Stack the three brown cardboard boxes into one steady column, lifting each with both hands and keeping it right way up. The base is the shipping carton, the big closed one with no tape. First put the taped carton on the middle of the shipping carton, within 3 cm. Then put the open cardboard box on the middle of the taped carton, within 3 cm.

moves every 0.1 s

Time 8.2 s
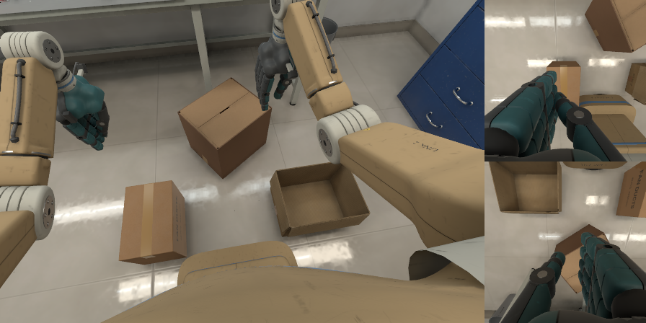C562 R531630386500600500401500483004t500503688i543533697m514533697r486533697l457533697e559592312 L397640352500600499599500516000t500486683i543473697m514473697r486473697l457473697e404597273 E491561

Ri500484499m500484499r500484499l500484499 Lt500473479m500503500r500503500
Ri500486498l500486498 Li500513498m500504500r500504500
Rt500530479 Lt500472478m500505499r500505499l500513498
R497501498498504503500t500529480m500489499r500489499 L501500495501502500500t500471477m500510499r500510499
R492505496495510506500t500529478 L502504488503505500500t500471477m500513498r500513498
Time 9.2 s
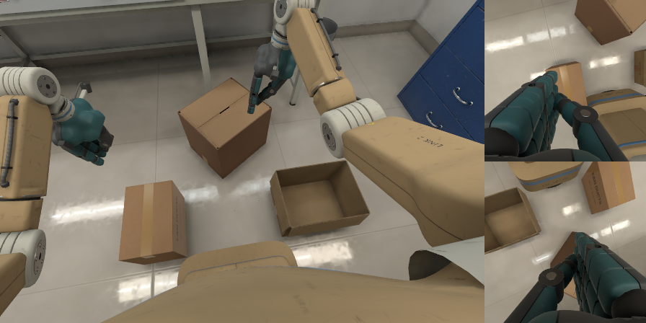C562 R521636382477596484405482525000t500516682i543529698m514529698r486529698l457529698e560589314 L399646339500599511600500494000t500486680i543475697m514475697r486475697l457475697e401606253 E491561

R480508485485523509500t500530475m500489499r500489499 L504509467506514499500
R480507483484523508500t500526479 L505509465506515500500
R480507482483523507500t500526478m500491499r500491499 L505508464507515501500
R479508482483522507500m500490499r500490499 L506508461507516501500
R479507482482522507500 L507508459506517500500
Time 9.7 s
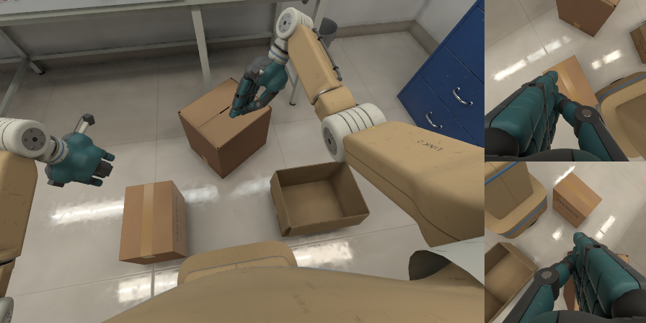C562 R509640373455584471428485567000t500513681i543526697m514526697r486526697l457526697e561592312 L401652320504597523594504467000t500487680i543475697m514475697r486475697l457475697e395609225 E491561

R479508480481521506500t500529476m500490499r500490499 L509508457507517501500m500505500r500505500
R479508480481521505500 L510509455507517501500
R479507481480520505500m500490498r500490498 L511509454507518501500
R480507482480520505500m500490498r500490498 L510508454507518502500m500510499r500510499
R481506483480519505500m500491499r500491499 L510507454507517503500
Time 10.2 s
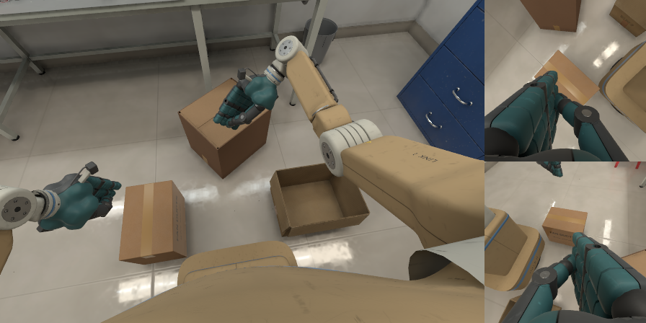C562 R496645364435567464460510591000t500513681i543525697m514525697r486525697l457525697e561598307 L406657297510594534578514438000t500487680i543475697m514475697r486475697l457475697e391600192 E491561

R481505484479519506500m500495499r500495499 L510506453507517503500m500511498r500511498
R482505486479519506500m500496500r500496500 L510505454507517504500
R484505487479518506500m500490499r500490499 L509504455507516504500
R485504489478518506500m500491499r500491499 L508502456506515505500m500506499r500506499
R485504490478518506500 L507501457506514505500
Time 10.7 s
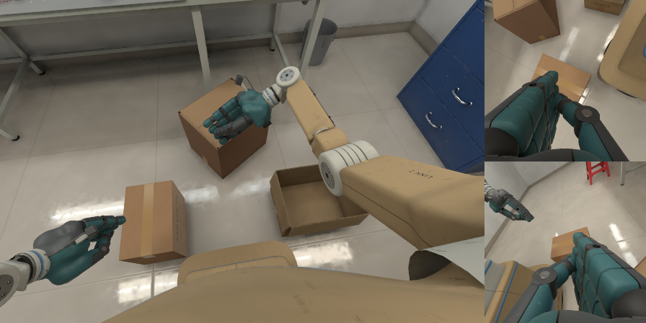C562 R486648357417544467489546588000t500514680i543525697m514525697r486525697l457525697e562605300 L411660272515590542553528420000t500487680i543476697m514476697r486476697l457476697e392581165 E491561

R486504490478517506500m500490499r500490499 L507500460505513505500m500505499r500505499
R487503490477517506500 L506499461504512505500
R490502491478515505500 L506498465503511505500m500504500r500504500
R491502492480513505500 L506497469502510505500m500503500r500503500
R493501493484511505500 L505497476501507504500t500473480
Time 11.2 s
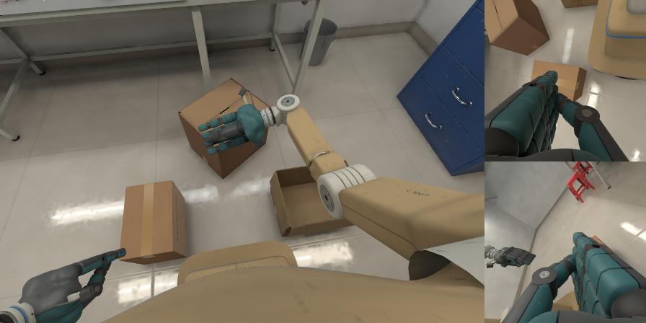C562 R479650353406526477505575566000t500514680i543525697m514525697r486525697l457525697e561612290 L414660255516588545533538414000t500487680i543475697m514475697r486475697l457475697e396563151 E491561

R495501494488508503500 L504498483500505502500m500510499r500510499
R497500496493505502500 L503498490500503501500m500509499r500509499
L501498496m500509499r500509499
hold
hold
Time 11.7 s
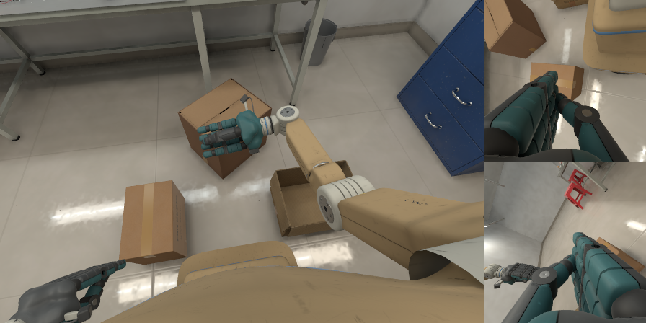C561 R477650352403518484507585552000t500514680i543525697m514525697r486525697l457525697e561614285 L415660248517588544526540412000t500487680i543475697m514475697r486475697l457475697e397558149 E491561

L501499499t500473479
Rt500528477
R502497499
hold
hold
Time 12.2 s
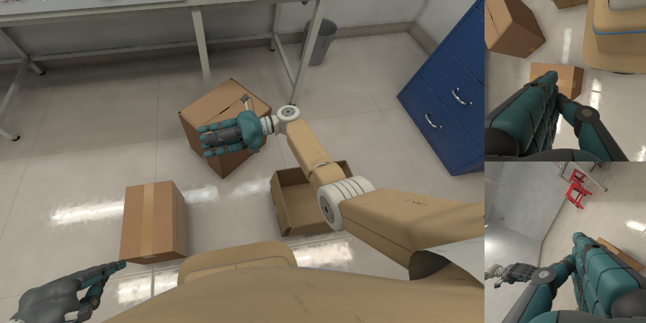C561 R477650352403518484507585553000t500513680i543525697m514525697r486525697l457525697e561614285 L415660248517588544526539412000t500487680i543475697m514475697r486475697l457475697e397558149 E491561

R501498499
hold
Lm500508499r500508499
R501500499 L500499499
R501503499e499503501 L500502499e498504502
R500506499e499509501 L501507499e498508502
R500511499e500514501 L501511500e498511503
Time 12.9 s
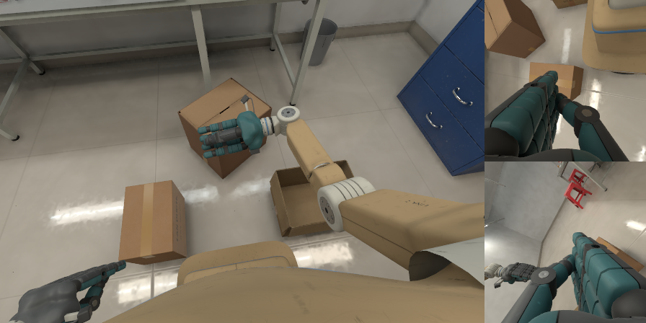C561 R478650351403518484507585553000t500513680i543525697m514525697r486525697l457525697e561615285 L415660248517588544526539412000t500487680i543475697m514475697r486475697l457475697e397559149 E491561

R501515499e500517501 L501514500e497513504
R501518499e500521501 L501517499e497516504
R501521499t500529477e500523501 L501521499e500520504
R501524499e499523502 L501525499500500500500e503524503
R501524499e499523503 L501525499e503525503
